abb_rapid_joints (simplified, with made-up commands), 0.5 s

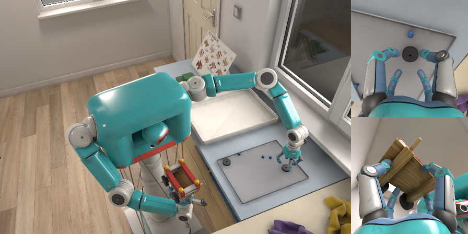R joints 33 -6 -46 58 20 98 -51, 384 0 303, 0 0 100, -100 0 0, 93, tips 0 -53 123, 39 0 123, 0 53 123, -41 0 124. L joints 75 83 -117 78 -65 47 46, 405 592 54, 0 0 -100, 66 75 0, 55, tips 0 34 123, 34 0 123, 0 -34 123, -35 0 123. Torso joints 473. Base. Camera 919 -254 1203, -66 31 -68, 48 88 -6
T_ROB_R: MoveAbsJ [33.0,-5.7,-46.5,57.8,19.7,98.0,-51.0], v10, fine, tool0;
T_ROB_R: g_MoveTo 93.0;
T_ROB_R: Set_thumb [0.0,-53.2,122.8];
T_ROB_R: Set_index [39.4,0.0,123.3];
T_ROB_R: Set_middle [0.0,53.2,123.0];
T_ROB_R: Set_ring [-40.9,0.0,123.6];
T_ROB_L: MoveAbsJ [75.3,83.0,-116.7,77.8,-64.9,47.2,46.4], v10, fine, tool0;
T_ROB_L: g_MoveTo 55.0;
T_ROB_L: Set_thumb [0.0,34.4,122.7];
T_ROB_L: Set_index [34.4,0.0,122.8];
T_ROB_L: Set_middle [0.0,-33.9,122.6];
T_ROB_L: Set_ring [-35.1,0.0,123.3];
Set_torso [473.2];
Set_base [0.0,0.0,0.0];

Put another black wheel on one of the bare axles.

T_ROB_R: MoveAbsJ [33.0,-5.7,-46.5,58.0,19.7,97.9,-51.0], v10, fine, tool0;
T_ROB_R: g_MoveTo 78.4;
T_ROB_R: Set_thumb [0.0,-11.2,112.7];
T_ROB_R: Set_index [-9.6,2.0,94.3];
T_ROB_R: Set_middle [0.0,-1.9,102.9];
T_ROB_R: Set_ring [8.1,2.0,94.6];
T_ROB_L: MoveAbsJ [72.3,80.6,-116.1,75.3,-63.8,45.2,45.3], v50, fine, tool0;
T_ROB_L: g_MoveTo 54.6;
T_ROB_L: Set_thumb [0.0,34.5,122.6];
T_ROB_L: Set_index [34.5,0.0,122.7];
T_ROB_L: Set_middle [0.0,-34.1,122.6];
T_ROB_L: Set_ring [-35.0,0.0,123.4];
Set_base [-0.1,0.1,0.0];
